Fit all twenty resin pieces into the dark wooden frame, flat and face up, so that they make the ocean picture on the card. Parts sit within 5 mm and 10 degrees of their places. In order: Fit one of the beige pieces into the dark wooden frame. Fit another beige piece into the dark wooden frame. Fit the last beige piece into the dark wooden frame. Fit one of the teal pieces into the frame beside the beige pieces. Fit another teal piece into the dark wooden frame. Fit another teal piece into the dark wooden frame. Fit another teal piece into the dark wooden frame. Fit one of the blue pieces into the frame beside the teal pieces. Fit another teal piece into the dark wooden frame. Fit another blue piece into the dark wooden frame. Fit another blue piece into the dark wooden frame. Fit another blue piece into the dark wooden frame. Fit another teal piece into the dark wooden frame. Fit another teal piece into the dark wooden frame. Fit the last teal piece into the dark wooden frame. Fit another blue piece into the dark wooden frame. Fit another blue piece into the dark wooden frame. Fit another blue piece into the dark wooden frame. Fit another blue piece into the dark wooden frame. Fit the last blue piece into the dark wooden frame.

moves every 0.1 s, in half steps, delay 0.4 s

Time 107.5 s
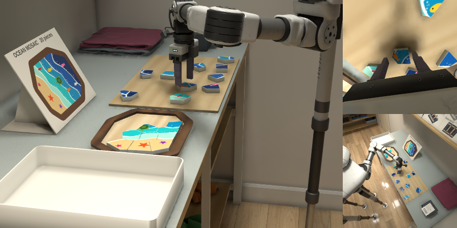C522 R509649693500600500552500585064e532582605

R500510500
hold
R500504500
hold
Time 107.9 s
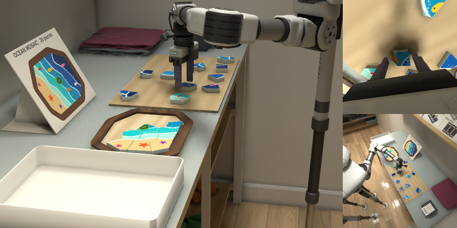C522 R509651694500600500552500585064e531583606

R500500500501498499479
hold
R500500500500500500500
hold
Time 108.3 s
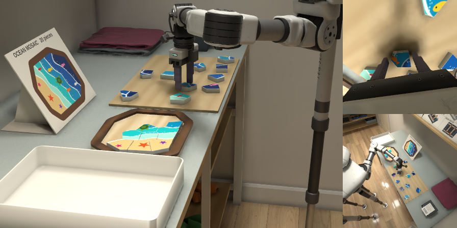C522 R509653694500600500552500585064e531584606

hold
hold
hold
R500500500500500500493
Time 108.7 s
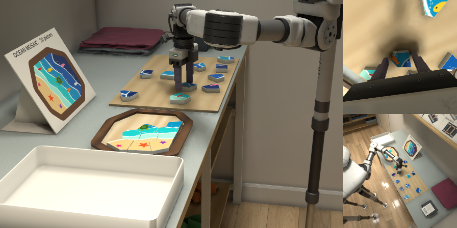C522 R509652694500600501551499586056e531584605

R500500500500500500504
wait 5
R500488500
R500476500
R500468500
R499466499
R498470491500496500500
R496476480500490500500
